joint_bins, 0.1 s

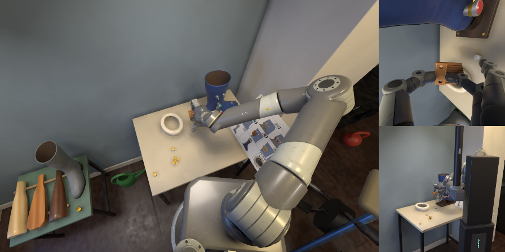R joints 39 74 53 129 26 -50 123, 599 188 185, 64 37 -67, -61 -28 -74, 18, tips 0 -24 158, 30 95 177, 0 17 160, -30 108 170. Torso joints 892. Base. Head 5 59. Camera 8 162 1006, 51 5 -86, 9 -100 0

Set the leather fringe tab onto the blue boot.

146 133 125 135 99 128 130 5 128 128 128 128 128 128 128 128 128 128 128 128 129 128 128 128 128 128
